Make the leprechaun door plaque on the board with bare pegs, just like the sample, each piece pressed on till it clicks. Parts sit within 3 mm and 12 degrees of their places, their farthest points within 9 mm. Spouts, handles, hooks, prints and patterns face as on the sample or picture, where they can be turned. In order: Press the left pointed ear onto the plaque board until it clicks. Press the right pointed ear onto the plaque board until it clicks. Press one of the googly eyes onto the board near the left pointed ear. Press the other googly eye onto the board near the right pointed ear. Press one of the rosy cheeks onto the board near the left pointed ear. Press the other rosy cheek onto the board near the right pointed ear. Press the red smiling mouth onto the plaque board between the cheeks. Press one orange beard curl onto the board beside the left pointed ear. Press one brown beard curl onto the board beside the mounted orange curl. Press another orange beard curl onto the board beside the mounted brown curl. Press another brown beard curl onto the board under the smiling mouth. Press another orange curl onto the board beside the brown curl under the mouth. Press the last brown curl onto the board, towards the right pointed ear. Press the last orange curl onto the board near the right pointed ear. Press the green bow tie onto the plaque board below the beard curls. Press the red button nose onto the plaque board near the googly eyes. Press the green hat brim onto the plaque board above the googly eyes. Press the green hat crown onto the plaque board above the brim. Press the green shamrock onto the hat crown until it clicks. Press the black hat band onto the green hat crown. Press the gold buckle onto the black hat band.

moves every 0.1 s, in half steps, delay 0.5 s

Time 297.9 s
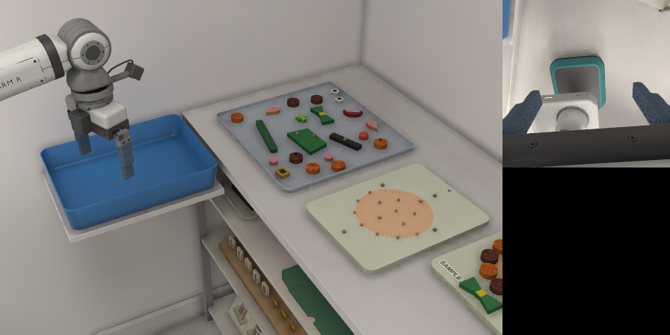C536 R433673497500600500576500435110e358634447

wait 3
Re499492499
Re497484497
R500502500e496480498
Re496478498
Re496476498
Re496472498
Re494468497
Re494464497
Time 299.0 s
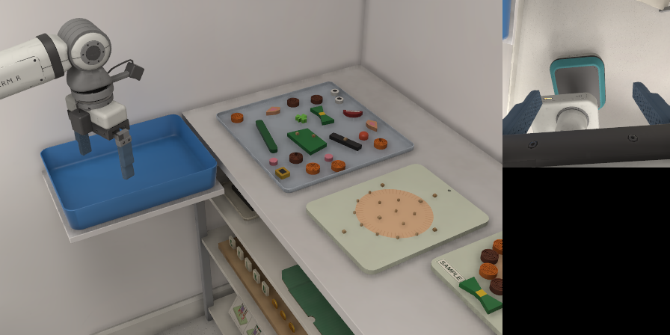C536 R433674497500600500576500435110e357632446

R499500499e496462498
Re497460497
Re499458499
Re499456499
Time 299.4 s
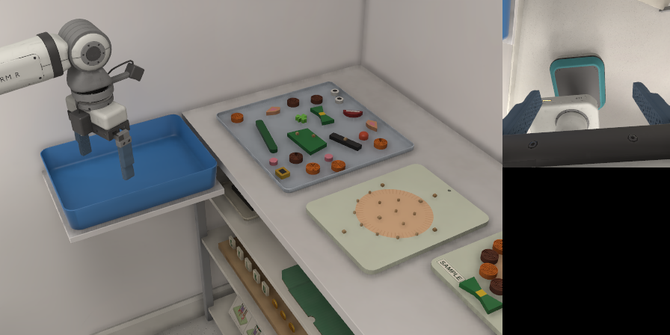C536 R433674497500600500576500435110e357626446

Re500456500
Re500456500
Re501456501
Re501456501
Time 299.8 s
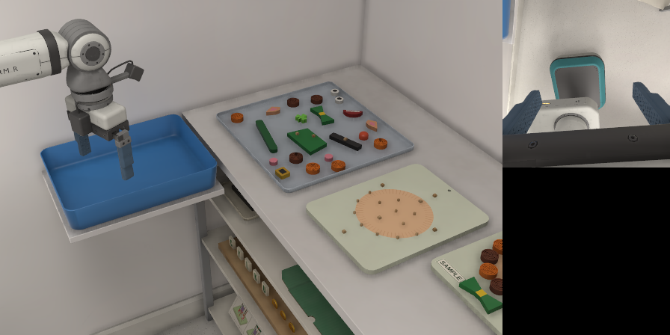C536 R433674497500600500576500435110e356618445

Re503456503
Re504456502
Re506456503
Re506456503
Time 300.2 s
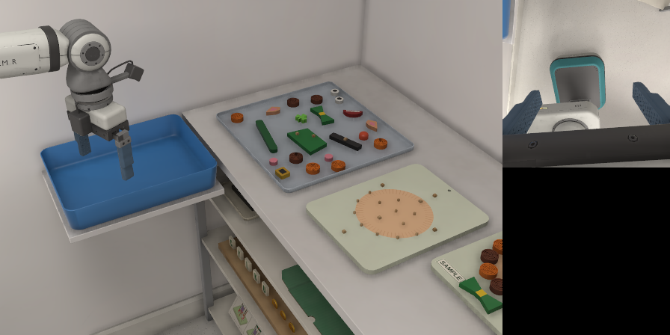C536 R433674497500600500576500435110e356609446

R499500499e507456505
Re507456505
Re508456506
Re510456507
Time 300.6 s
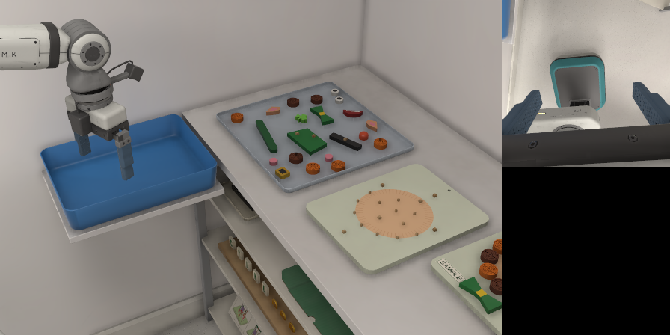C536 R433674497500600500576500435110e357599446

R500498500e508462506
Re508468506
Re507474505
Re506478503
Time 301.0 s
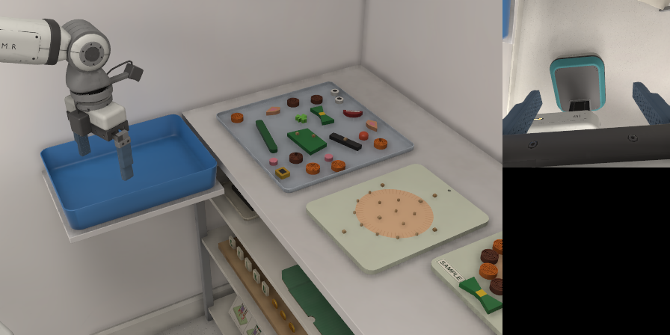C536 R433674497500600500576500435110e359590447

Re506484503
hold
Re501490501
hold
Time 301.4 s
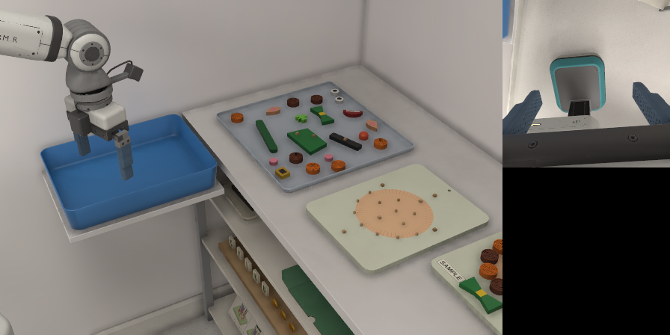C536 R433674497500600500576500435110e361583449

hold
R500498500
hold
hold
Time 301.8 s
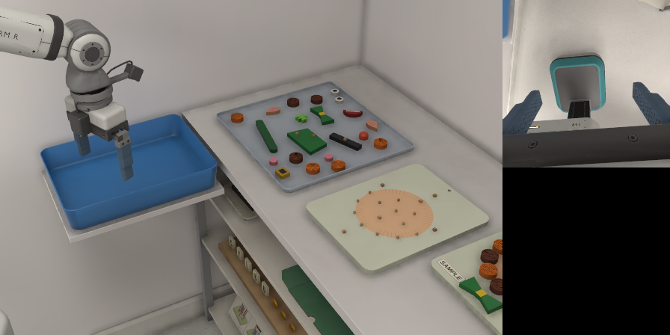C536 R433674497500600500576500435110e362581449

hold
B500500496
B500500484
B500500466
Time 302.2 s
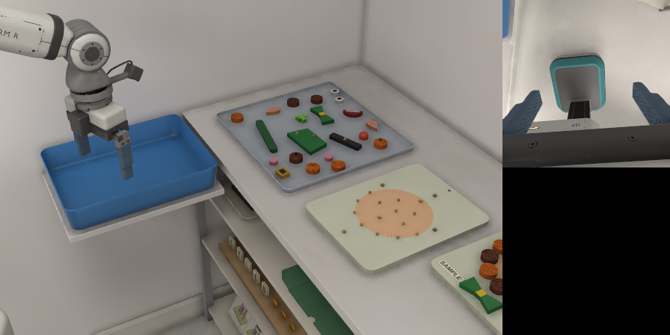C536 R433674497500600500576500435110e362580449

B500500446
R501500499 B500500427
B500500413
R500500497 B500499404
B500499401
R501500499 B500499406
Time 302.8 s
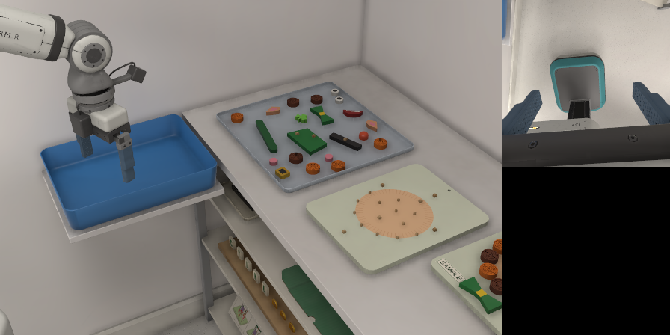C536 R435673494500600500573500432110e362580449

B500498417
B500497432
R499500501 B500497452
B501497471
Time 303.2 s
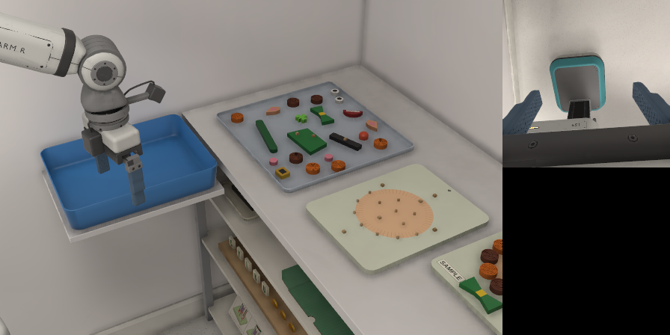C536 R445674476500600500559500419110e364580446

B505497484
R501500501 B511496491
R504500504 B517497496
R501500504 B522497501
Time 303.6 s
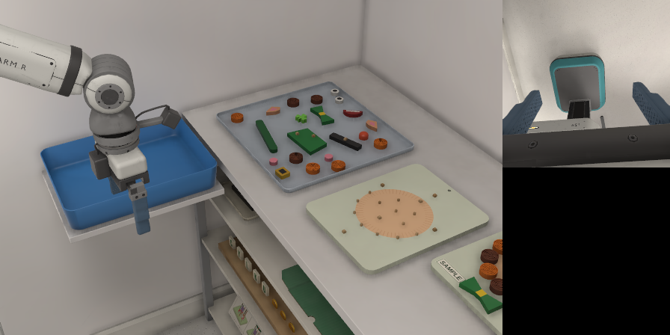C536 R450674463500600500548500412110e366580444

B527498505
B532498509
B537498510
B542499510
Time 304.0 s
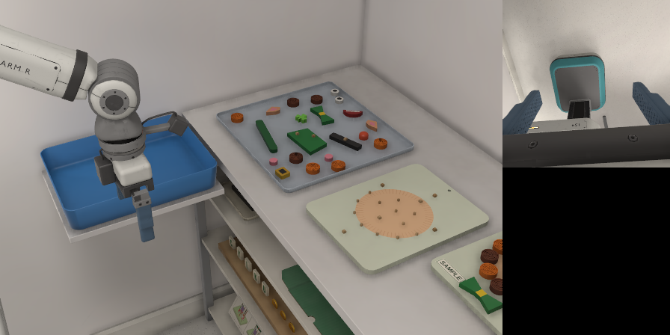C536 R453673460501600500544500410110e368580444

B546499510
B549499510
B551500510
B554500511
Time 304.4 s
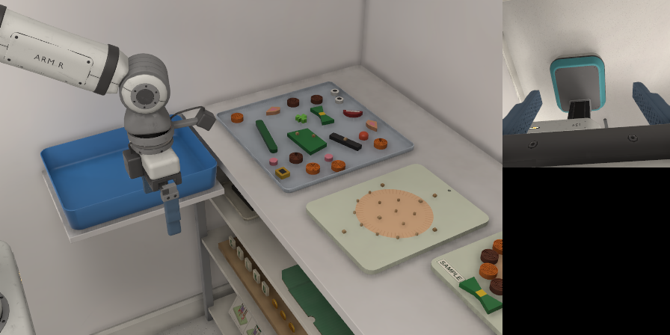C536 R466673465501600500543500410110e382580450

B556501511
B557501511
B557502511
B557502511
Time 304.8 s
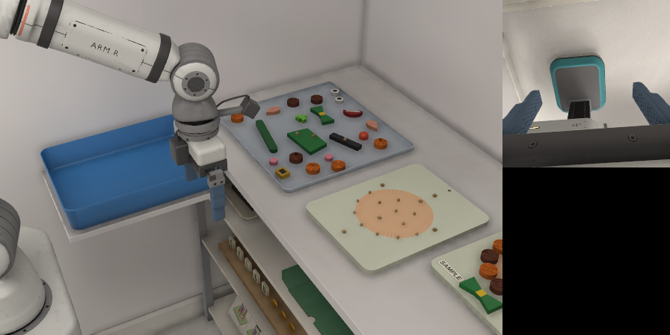C536 R484674474501600500543500410110e400580459

B557503511
B556503510
B554503508
B551503506
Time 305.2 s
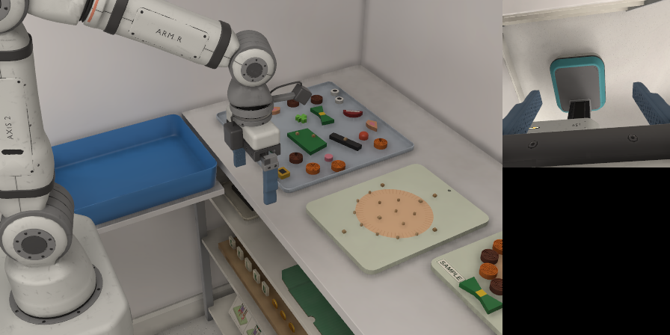C536 R503674483500600500543500410110e415580466

B549504504
B545504502
B541504498
B537504495
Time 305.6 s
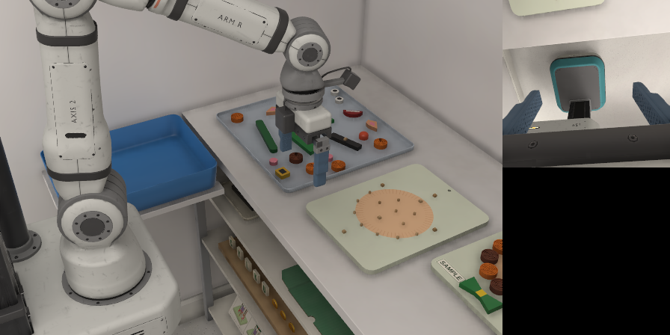C536 R526674496500600500544500410110e442580479

B532504494
B527504492
B522504491
B516504490
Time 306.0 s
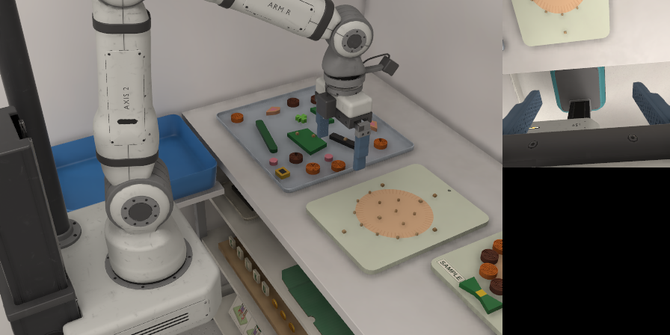C536 R541674505500600500546500411110e455580486

B510504490
hold
hold
hold
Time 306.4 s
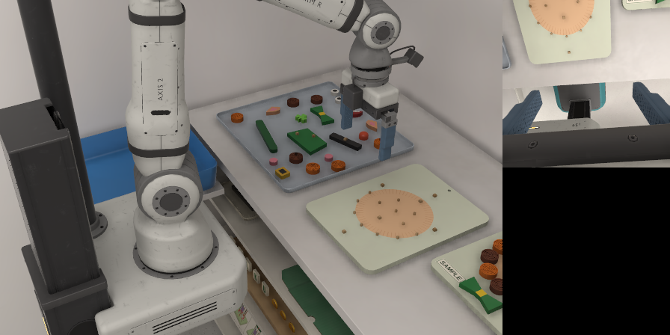C536 R553674512500600500546500411110e469580493

hold
hold
R504484502500508500500 B500500500
R511466503500516500500
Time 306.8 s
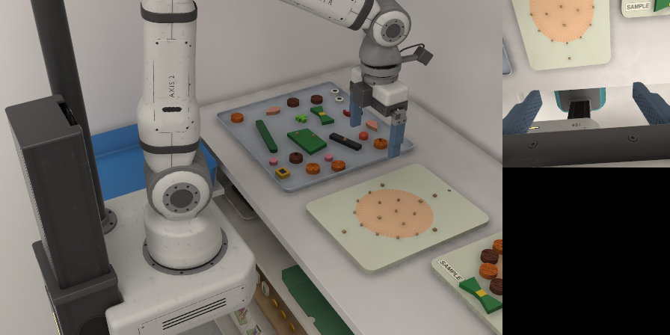C536 R556674512500600500546500411110e471580494

R529450506500524500500
R550446511500528500500
R573452515500530500500
R587462518499530501500
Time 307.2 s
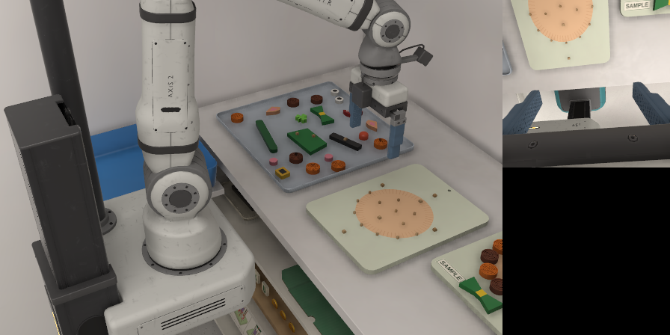C536 R556673512500600500544500410110e471580494

R587474518500530500500
R580484516500530500500
R560492513500524500500
R541498509500516500500
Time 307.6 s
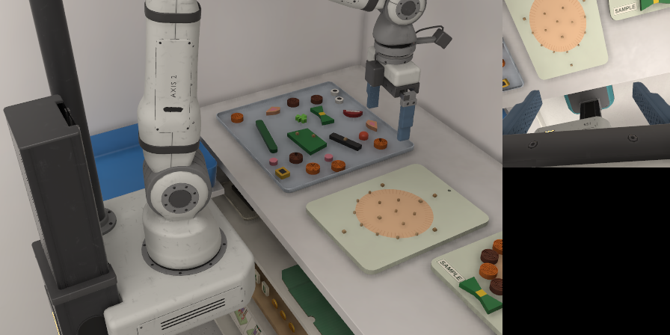C536 R565662514501600500526500403110e477581496

R521500505
hold
hold
hold
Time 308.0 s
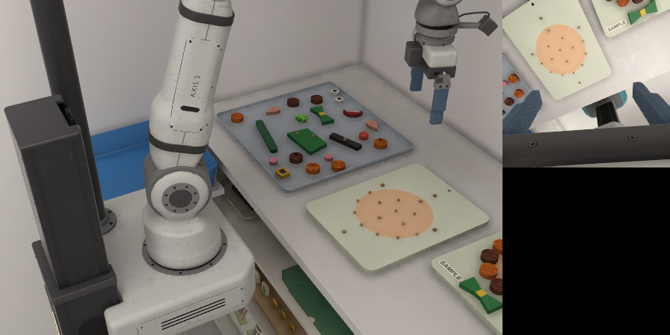C536 R581658517499600500506500400110e492584499

R491498517501496499460
R479500536501492499460
R468500559500488500460
R460502575500484500460
R454504589500482500460
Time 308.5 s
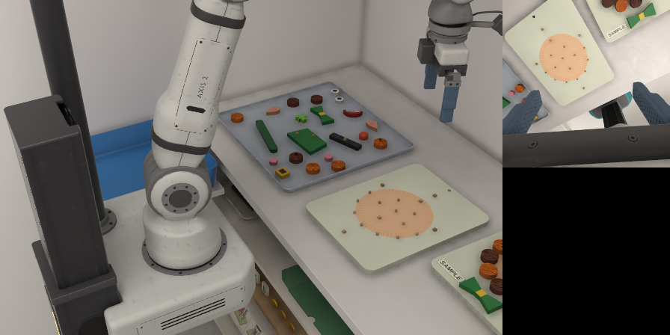C536 R584658518500600500503500400110e495585499

R448506597500482500460
R445508602500482500500
R446512601500482500500
R446514601501482501500
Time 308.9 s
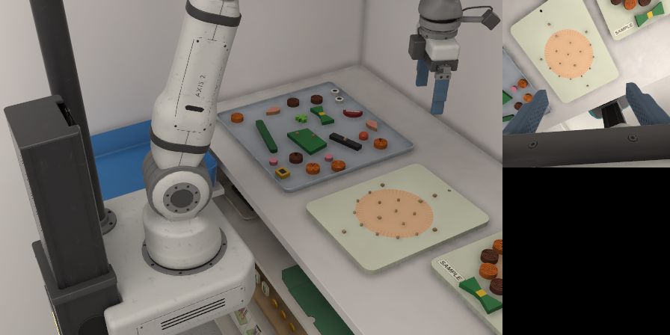C536 R579658527500600500509500400085e491584501

R448516600501482501500
R448518600503482500500
R448522600503482500500
R448524600501482501500
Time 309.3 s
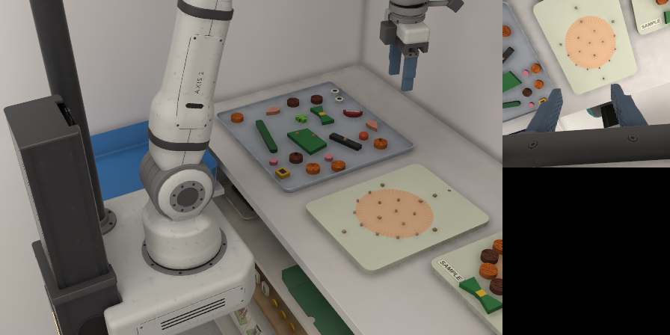C536 R569659547501600500522500402049e487583506

R448526600500482500500
R449530598500482500500
R448532597501482501500
R449534595501484501500
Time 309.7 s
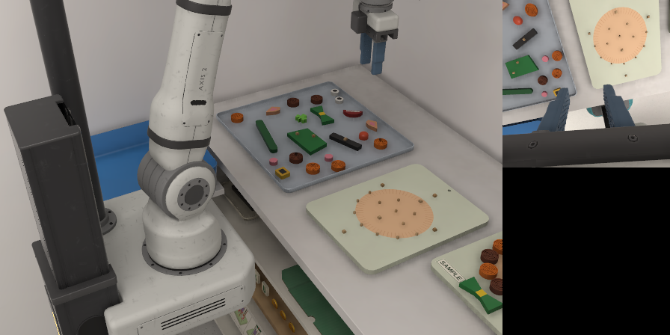C536 R557663568500600500534500406040e487584512

R449538595501484499500
R451542594501482499500
R451546591501482501500
R452550590501482501500
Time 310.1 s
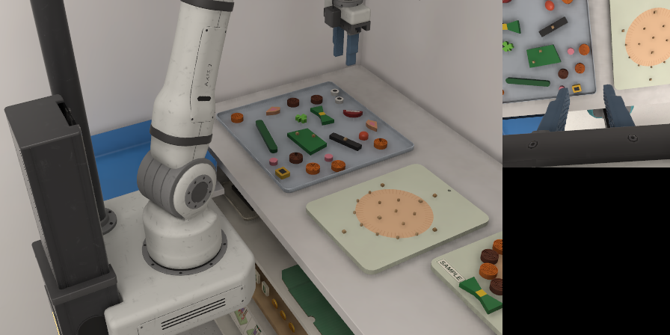C536 R548668586501600500545500411040e488586519

R452552590500482500500
R452556587501482499500
R455562584503482500500
R460568580501482501500
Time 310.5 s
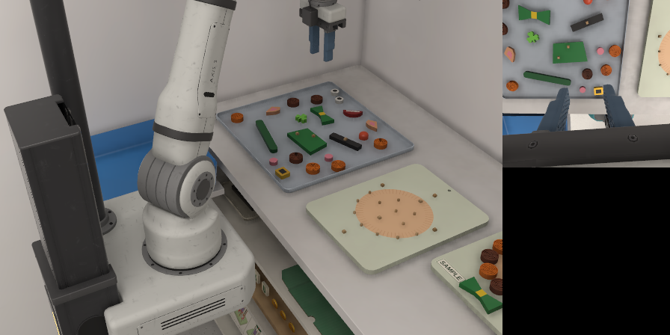C536 R536677608501600500557500418040e490592535

R461574576501482501500
R463580572500482500500
R465586565501482499500
R468592557503484500500
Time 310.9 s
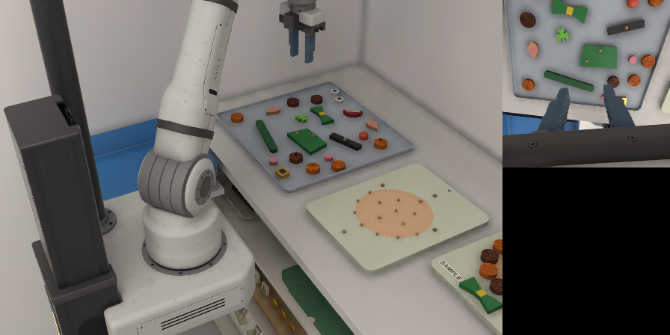C536 R526688627501600500567500426040e489600549

R474596548501482501500
R482594533500482500500
R488586522500482500500
R494566511503488500500
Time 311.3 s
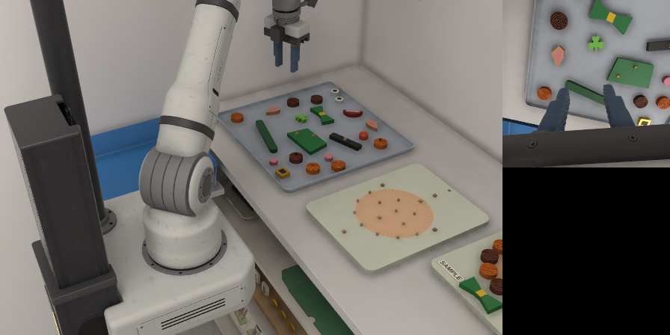C536 R518704642500600500576500435040e489613563

R498544504503492500500
R500522500
R500506500500498500500
hold
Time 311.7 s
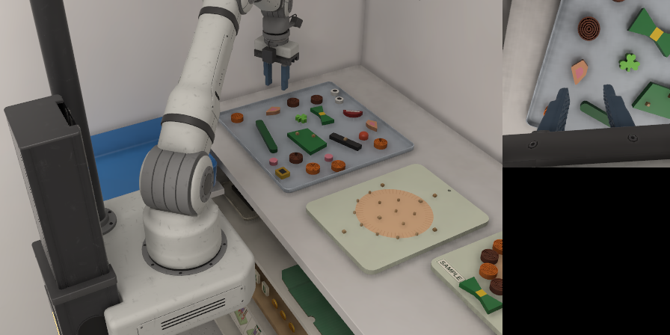C536 R513722651500600500583500444040e489622572

hold
R499518501
R499536501
R499538501
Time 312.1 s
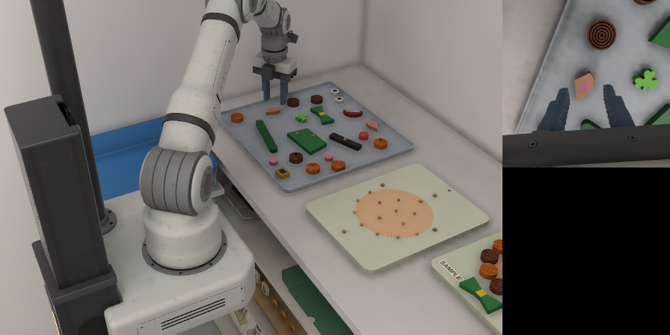C536 R512732653500600501587500450040e489628575

R500526500
R499516499
R500510500500500500460
hold
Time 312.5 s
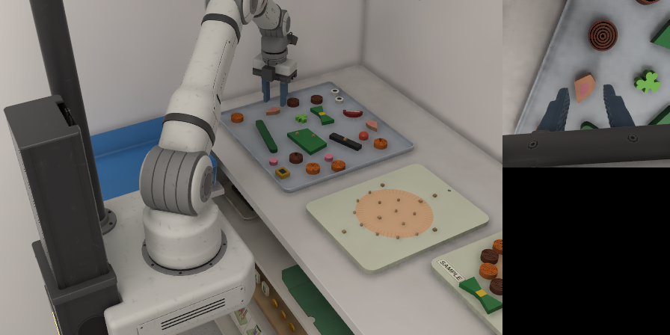C536 R512736653500600500587500450040e490630576

R500500500
hold
hold
hold
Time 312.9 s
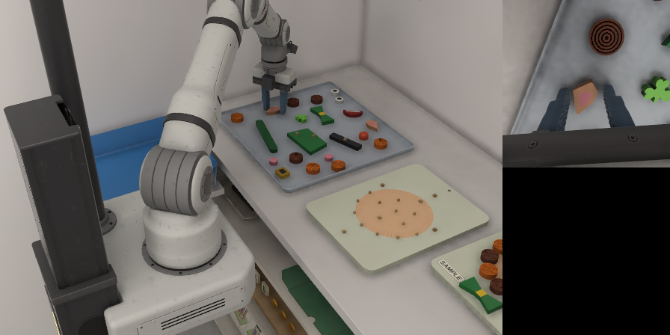C536 R512740653500600501587500450040e490632577

R500496500
R500482500
R503466497500504500500
R514456479500518500500
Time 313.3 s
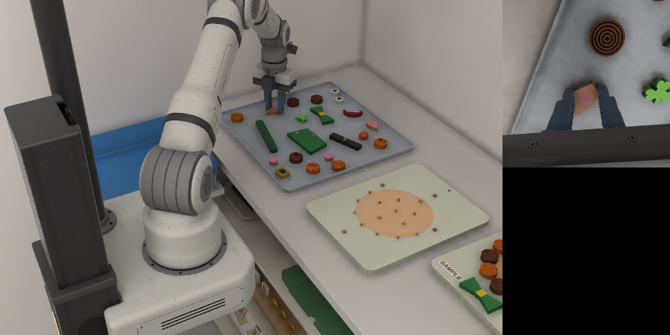C536 R512740653500600501587500450027e490632578

R527458456500534500500
R544468433500550500500
R555482417499562501500
R560492412499568501500
R562496411500570500500
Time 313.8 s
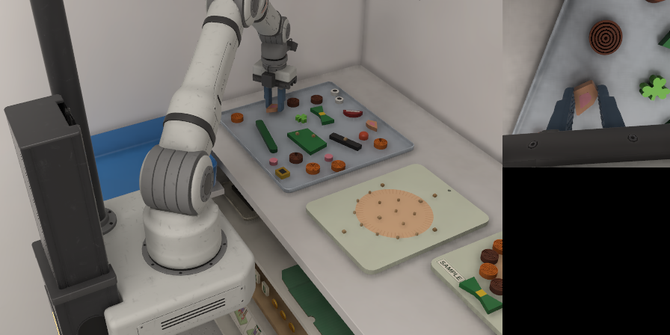C536 R512737653500600501586500450027e490630577

R559498411499570499500
R559500411499568499500
R559500411499568499500
R561500409500570500500
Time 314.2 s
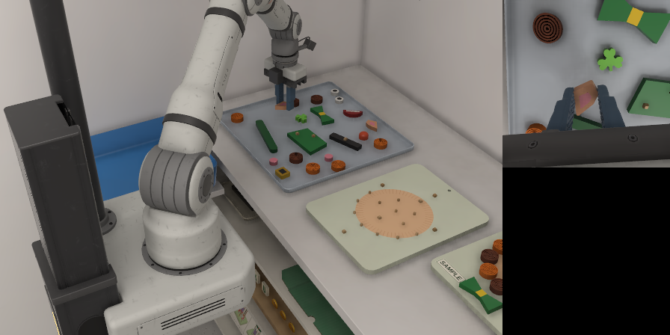C536 R522730638500600501560501420027e495618566

R559498411500570500500
R559500411499568501500
R559498411499568501500
R561500409499568499500
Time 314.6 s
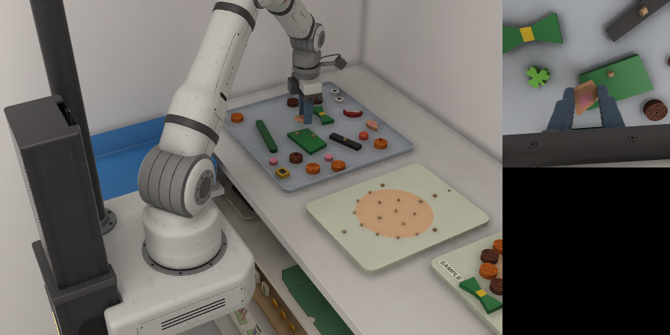C536 R535730620500600501514501401027e501611556

R561498409499568499500
R559500411499570499500
R560500412500570500500
R558502412500568500500
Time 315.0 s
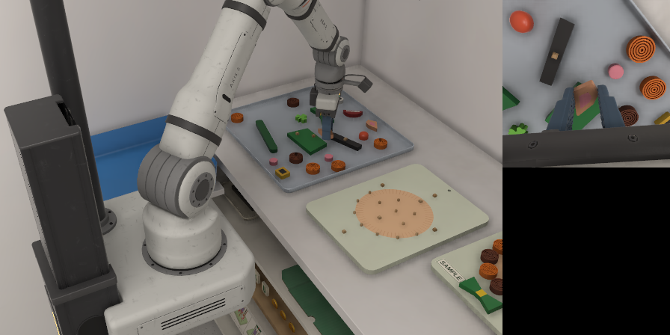C536 R547730601500600501465500406027e508607547

R553504419500568500500
R547508430499566499500
R535512449497552500500
R521514467497534500500
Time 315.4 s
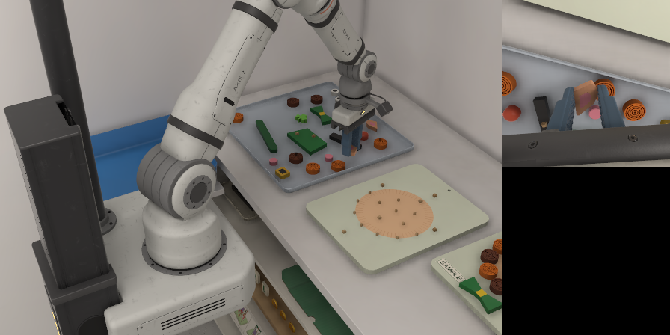C536 R560730582500600501424501435027e514605537

R509510486500518500500
hold
R500500500
hold
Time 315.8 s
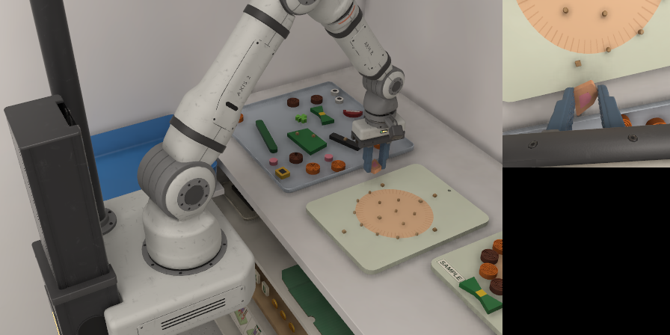C536 R571731566500600501403500478027e520605530

R500500500
R500506500
R501512499500498500500
R501514499
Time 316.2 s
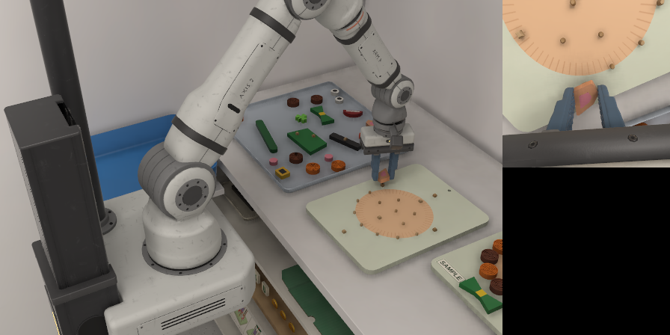C536 R573733563500600500401500489027e521606530

R500512500
R500510500
R500510500
R500512500
R500516500
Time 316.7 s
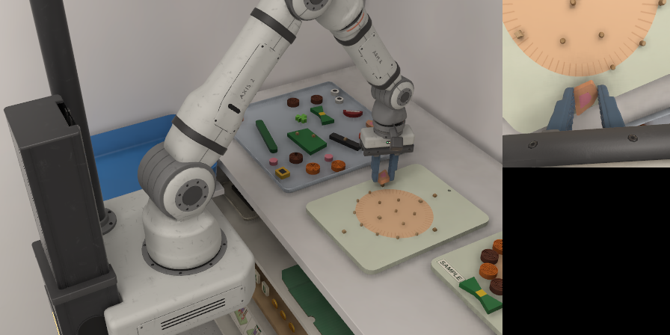C536 R573734563500600500401500489027e522606530

R500520500
R500526500
hold
hold
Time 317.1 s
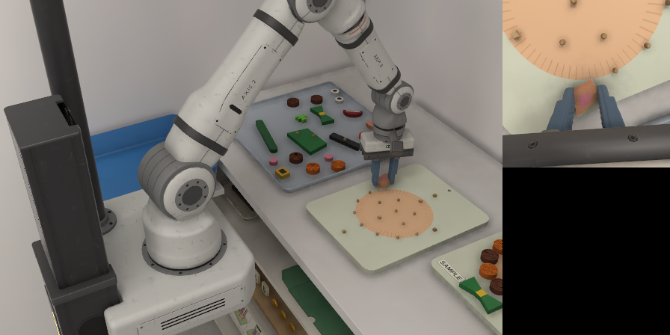C536 R573737563500600500401500488027e523608531

R500512500
R500502500
R500500500
hold
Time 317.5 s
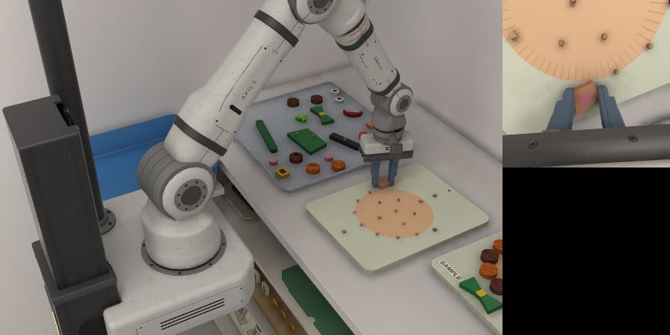C536 R573738563501600501401501488027e524608531

hold
R500500500500500500510
R500500500500500500507
hold
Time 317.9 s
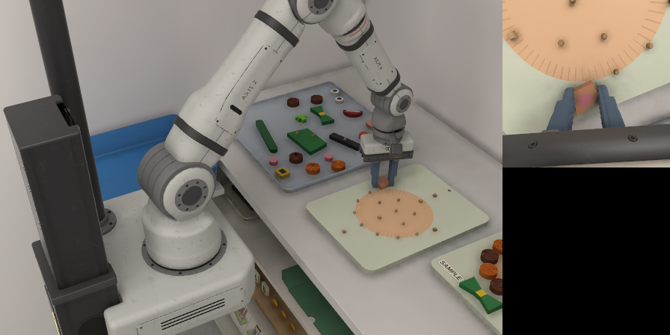C536 R573738563500600501401500489027e524608531

hold
hold
hold
R500490500
R500474500
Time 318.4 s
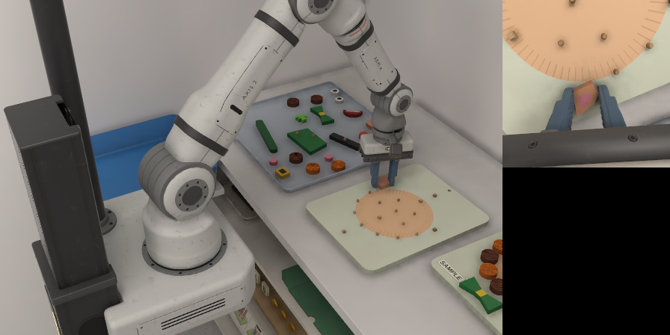C536 R573738563500600501401500489034e524608531

R499462517500494500500
R501464545500482500500
R502476577500470500505
R503488601500462500500
R502494612500456500500
R503498616500454500500
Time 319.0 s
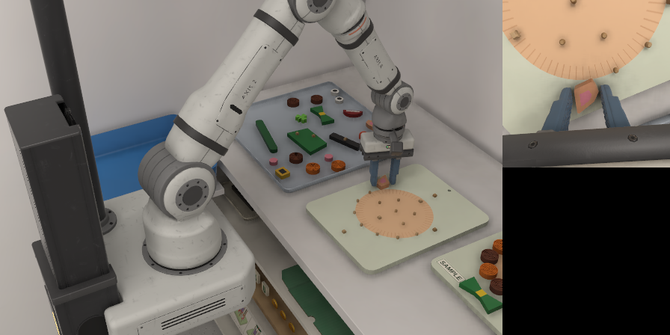C536 R573736563500600501401500489034e523607530

R503500616500454500500
R503500616500454500500
R502500615501454499500
R502500615501454499500
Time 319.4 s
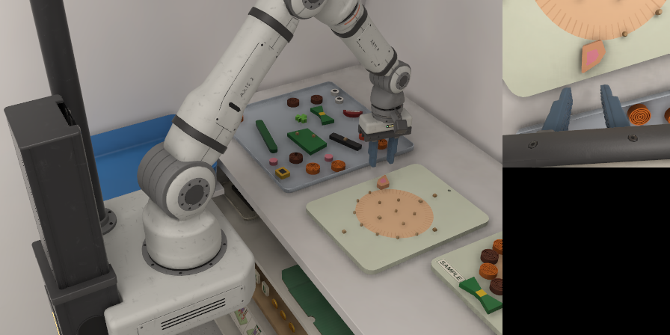C536 R574730577500600500405500470037e520608536

R502502609500456500500
R503506601501456501500
R502508579503460500500
R502510555501470499500
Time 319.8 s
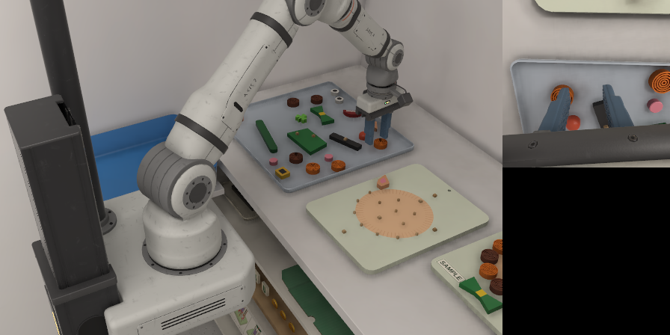C536 R574730605500600500422500437039e521621552

R500508533500482500500
hold
hold
hold
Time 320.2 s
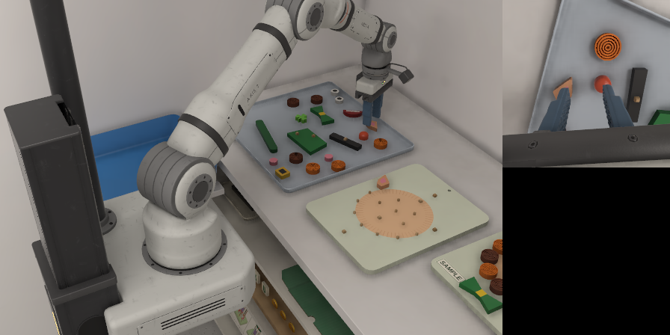C536 R574730625500600500443500418039e521631561

hold
R501518499501504499500
R501536499501506499500
R499538499
